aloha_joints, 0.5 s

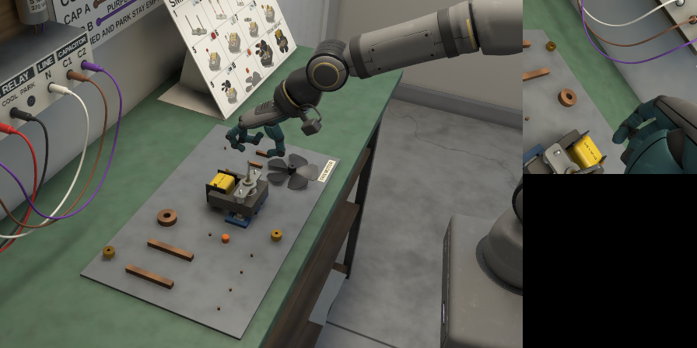R joints 19 10 17 108 -2 26 -5, 535 -11 1009, 1 -3 -100, 100 4 1, 24, tips 13 14 90, 13 65 91, 5 36 62. Torso joints 531. Base. Camera 339 749 1608, 18 -75 -63, -96 -26 3
[0.333, 0.167, 0.295, 1.878, -0.029, 0.446, -0.084, 0.30, 0.013, 0.014, 0.090, 0.013, 0.065, 0.091, 0.005, 0.036, 0.062, 0.531, 0.000, 0.000, 0.000]

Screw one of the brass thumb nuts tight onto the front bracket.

[0.582, 0.181, 0.524, 2.026, 0.526, 0.436, -0.946, 0.30, 0.013, 0.014, 0.090, 0.013, 0.064, 0.092, 0.005, 0.036, 0.061, 0.531, 0.000, 0.000, 0.000]
